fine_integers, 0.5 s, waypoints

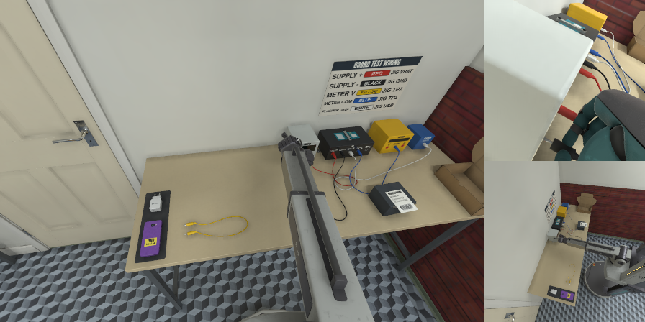R 810 -120 36, 27 4 -96, 16 -99 0, 0, tips 18 37 104, 19 57 104, 7 33 70, -8 28 64, -17 31 57. Base. Head 0 46. Camera 34 171 849, 69 0 -72, 0 -100 0
80995,-12025,3608,-30841,-2441,-4259,0,1807,3707,10385,1902,5699,10371,701,3253,6962,-768,2840,6419,-1677,3108,5655,0,0,0,4,8040

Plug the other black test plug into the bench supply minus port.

81965,-11793,3639,-30841,-2427,-4249,0,2107,5907,8685,2302,3799,8971,698,3274,6926,-799,2861,6343,-1632,3144,5787,0,12,0,-19,8038
